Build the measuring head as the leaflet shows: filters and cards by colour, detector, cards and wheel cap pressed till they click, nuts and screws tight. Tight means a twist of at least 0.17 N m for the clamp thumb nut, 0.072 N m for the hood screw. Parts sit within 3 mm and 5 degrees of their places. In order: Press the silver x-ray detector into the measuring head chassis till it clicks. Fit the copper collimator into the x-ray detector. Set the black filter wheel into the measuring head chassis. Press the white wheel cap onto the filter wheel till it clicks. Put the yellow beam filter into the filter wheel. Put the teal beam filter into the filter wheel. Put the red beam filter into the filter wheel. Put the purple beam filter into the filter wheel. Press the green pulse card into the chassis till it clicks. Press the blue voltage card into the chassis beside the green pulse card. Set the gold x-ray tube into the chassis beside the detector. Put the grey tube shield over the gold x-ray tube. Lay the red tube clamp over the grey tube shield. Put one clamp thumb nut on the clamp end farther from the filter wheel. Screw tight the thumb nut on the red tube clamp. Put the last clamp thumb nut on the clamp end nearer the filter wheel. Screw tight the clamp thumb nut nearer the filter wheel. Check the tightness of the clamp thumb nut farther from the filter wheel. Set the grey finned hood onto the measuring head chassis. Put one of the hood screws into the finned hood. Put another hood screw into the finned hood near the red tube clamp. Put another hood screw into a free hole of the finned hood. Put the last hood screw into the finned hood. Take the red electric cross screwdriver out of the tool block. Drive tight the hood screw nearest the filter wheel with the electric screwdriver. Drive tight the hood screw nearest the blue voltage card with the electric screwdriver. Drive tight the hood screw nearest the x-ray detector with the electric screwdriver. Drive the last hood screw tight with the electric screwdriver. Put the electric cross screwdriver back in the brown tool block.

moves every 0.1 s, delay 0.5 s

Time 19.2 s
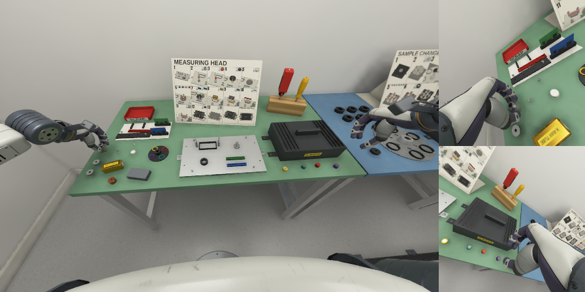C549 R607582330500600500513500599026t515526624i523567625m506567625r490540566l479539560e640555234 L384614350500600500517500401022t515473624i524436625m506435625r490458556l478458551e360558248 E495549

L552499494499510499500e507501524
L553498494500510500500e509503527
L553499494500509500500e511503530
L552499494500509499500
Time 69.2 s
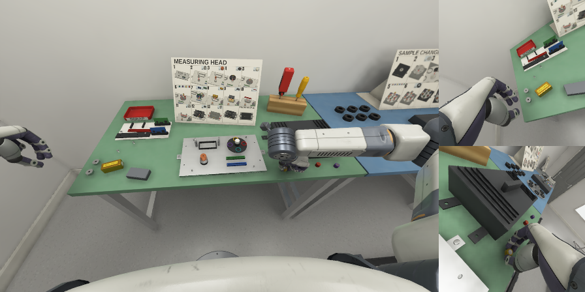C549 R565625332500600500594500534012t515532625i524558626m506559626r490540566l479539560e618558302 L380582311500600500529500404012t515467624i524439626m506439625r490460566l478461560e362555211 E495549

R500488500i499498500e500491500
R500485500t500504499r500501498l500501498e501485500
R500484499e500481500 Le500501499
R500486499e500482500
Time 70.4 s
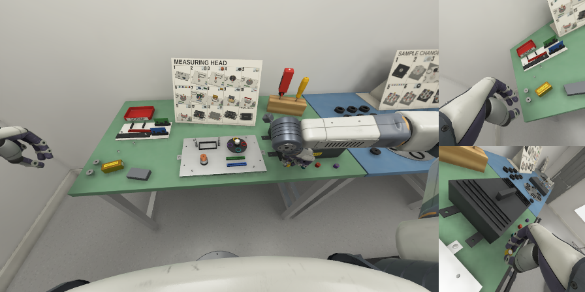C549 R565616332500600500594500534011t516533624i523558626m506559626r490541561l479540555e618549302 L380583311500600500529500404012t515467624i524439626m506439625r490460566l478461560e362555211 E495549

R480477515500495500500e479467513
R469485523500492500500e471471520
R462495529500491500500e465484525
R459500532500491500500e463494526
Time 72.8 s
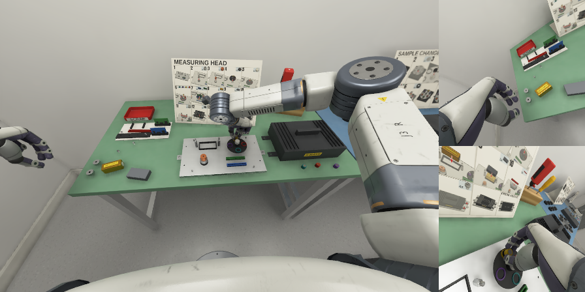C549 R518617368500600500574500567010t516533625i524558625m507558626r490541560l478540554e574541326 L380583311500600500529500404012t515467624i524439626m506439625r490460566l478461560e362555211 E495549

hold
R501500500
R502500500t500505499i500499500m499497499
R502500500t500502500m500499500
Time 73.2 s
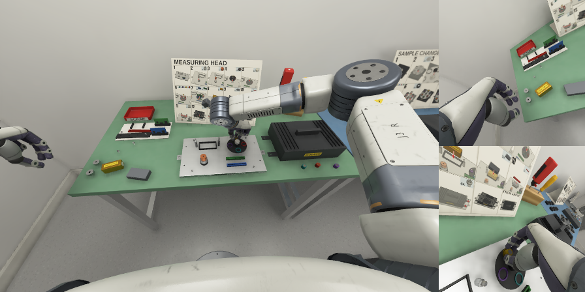C549 R518619368500600501574500567010t516533625i524558625m507558626r490541560l478540554e573542326 L380583311500600500529500404012t515467624i524439626m506439625r490460566l478461560e362555211 E495549

Rt500499500i500501500m500501500
Rt500497500i500503500m500503500
Rt500495500i500506500m500505500
Rt500493500i500508500m500509500r500500502l500500502
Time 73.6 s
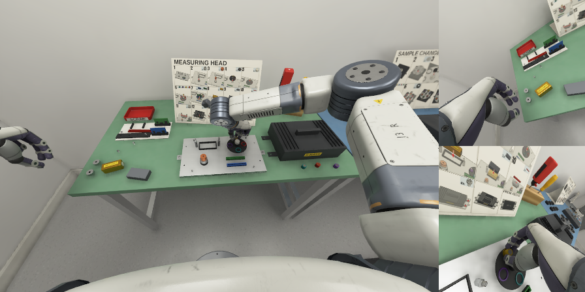C549 R519619368500600501574500567010t516533625i524558625m506558626r490541560l478540554e574542326 L380583311500600500529500404012t515467624i524439626m506439625r490460566l478461560e362555211 E495549

Rt500496500l501498503
Rt500499499m500504499
Rr500500502l501499503
Rr500500502
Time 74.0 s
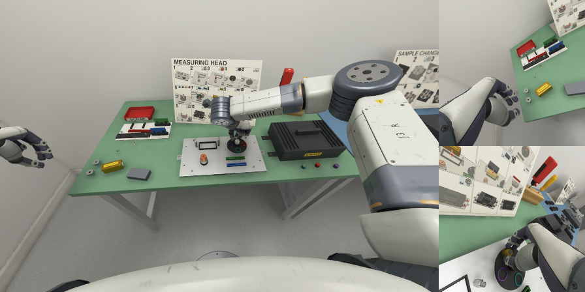C549 R519619368500600501574500567017t515530625i524561626m506561626r490541560l478540554e574542326 L380583311500600500529500404012t515467624i524439626m506439625r490460566l478461560e362555211 E495549

Rr500500502
Rr500500502
Rl500501501
hold
Rr500499501
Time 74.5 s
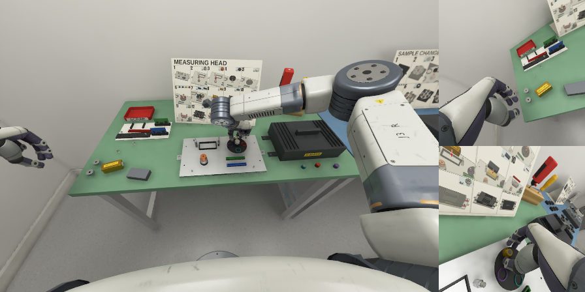C549 R519619368500600501574500567026t516526624i524567626m506568625r490541564l479539559e574542326 L380583311500600500529500404012t515467624i524439626m506439625r490460566l478461560e362555211 E495549

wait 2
R500492500
R502483499
R509475495500502500500e509484495
R519473490499504500500e519481491
R532480484499505500500e529486488
R542490480500507500500e537492485
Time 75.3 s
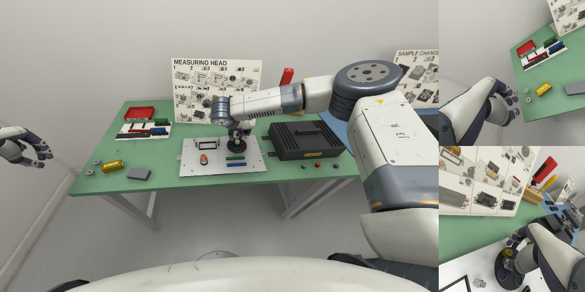C549 R519616368500600501574500567026t516526624i524567626m506568625r490540566l479539560e574542326 L380583311500600500529500404012t515467624i524439626m506439625r490460566l478461560e362555211 E495549

R546496478500508500500
R547497477499508500500
R547497477499508500500
R547497477500508499500e538499475
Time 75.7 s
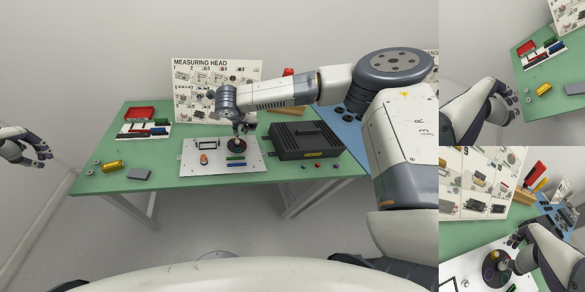C549 R527607364500600500577500564026t516526624i524567626m506568625r490540566l479539560e583535323 L380583311500600500529500404012t515467624i524439626m506439625r490460566l478461560e362555211 E495549

R546497477500508499500e538499472
R546496477500508500500e536501469
R546496477499508500500
R546497478499508500500
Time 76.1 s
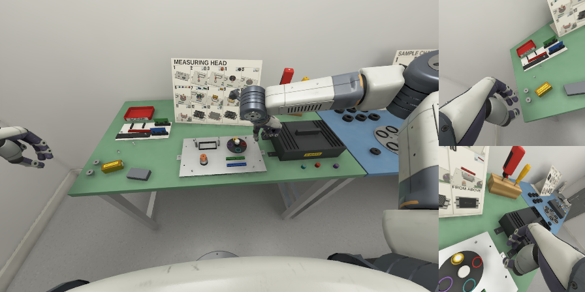C549 R549606353500600500585500553026t516526624i524567626m506568625r490540566l479539560e600535314 L380583311500600500529500404012t515467624i524439626m506439625r490460566l478461560e362555211 E495549

R544503479499508499500
R540510480500507499500
R529520486500505500500
R517528491500503500500
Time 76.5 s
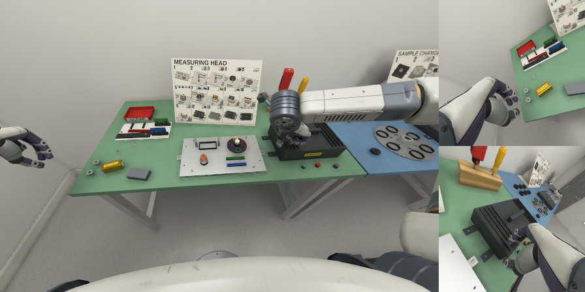C549 R567604344500600500590500544026t516526624i524567626m506568625r490540566l479539560e617535300 L380583311500600500529500404012t515467624i524439626m506439625r490460566l478461560e362555211 E495549

R507528496e502507499
R502522499
R500511501
hold
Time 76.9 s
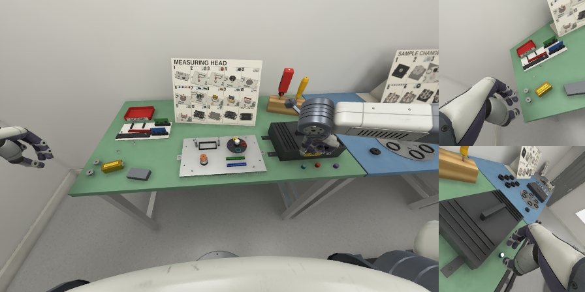C549 R583608336499600500594500535026t516526624i524567626m506568625r490540566l479539560e629542286 L380583311500600500529500404012t515467624i524439626m506439625r490460566l478461560e362555211 E495549

hold
hold
R500506501
R500512501500501500500
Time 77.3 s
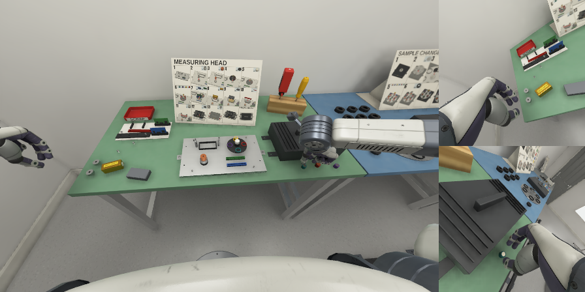C549 R585618335500600500594500534026t516526624i524567626m506568625r490540566l479539560e629544286 L380583311500600500529500404012t515467624i524439626m506439625r490460566l478461560e362555211 E495549

R500514500
R500513500
R501511500
R500508500
R500504500
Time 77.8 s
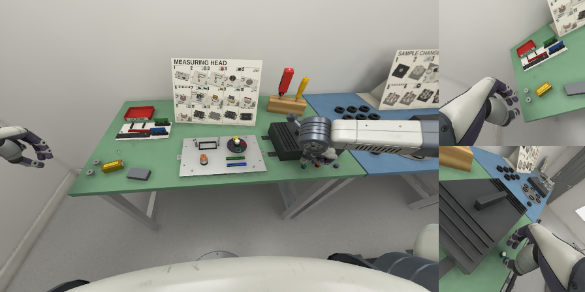C549 R585620335500600500594500533026t516526624i524567626m506568625r490540566l479539560e629545287 L380583311500600500529500404012t515467624i524439626m506439625r490460566l478461560e362555211 E495549

hold
hold
Rt499504500i500494500m500496500
hold
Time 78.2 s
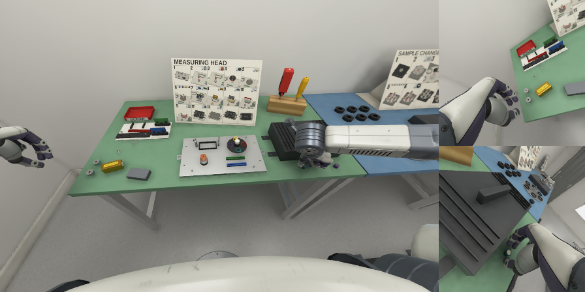C549 R585624335500600500594500533026t516526624i524567626m506568625r490540566l479539560e628547289 L380583311500600500529500404012t515467624i524439626m506439625r490460566l478461560e362555211 E495549

Rt500504500i500494500m500495500
Rt500504500i500494500m500495500
Ri500494500m500495500
Rt500504500i499494499m500495500
Rt500499500i499493499m500495500
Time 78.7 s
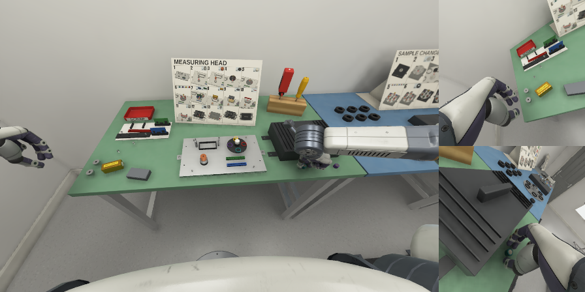C549 R585625336500600500594500533022t515528624i524564626m506566625r490540566l479539560e628547289 L380583311500600500529500404012t515467624i524439626m506439625r490460566l478461560e362555211 E495549

Rt500503499i499498499m500499499
Rt501507498i499498499m500499499r500500498l500500498
Rr500500497
Rt501507498i500497499m500498499r500500497l501500497
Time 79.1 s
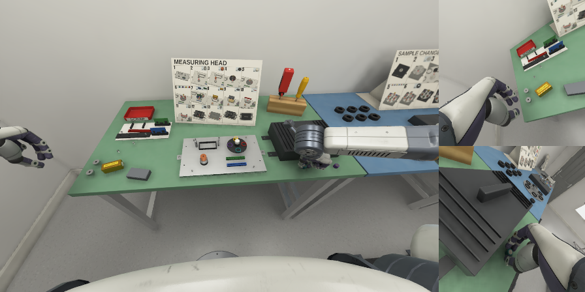C549 R585625336500600500594500533012t515532624i524557626m506560625r490540566l479539560e628547289 L380583311500600500529500404012t515467624i524439626m506439625r490460566l478461560e362555211 E495549

R500496500t501506499r500500497
R500492500r500500497l500500498
R500487500l500500498
R500484500
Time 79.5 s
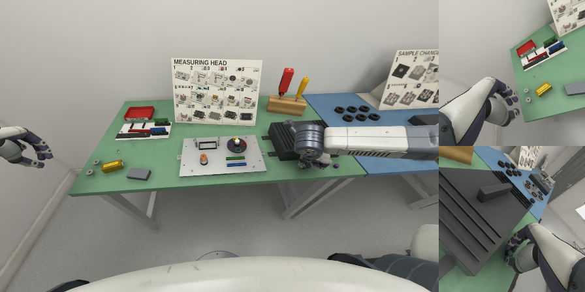C549 R585625336500600500594500533010t515532624i524556626m507559625r490540565l479539559e628547289 L380583311500600500529500404012t515467624i524439626m506439625r490460566l478461560e362555211 E495549

R500484500r500501499l500501498
R500486500e501493497
R500491500
Rr500501499
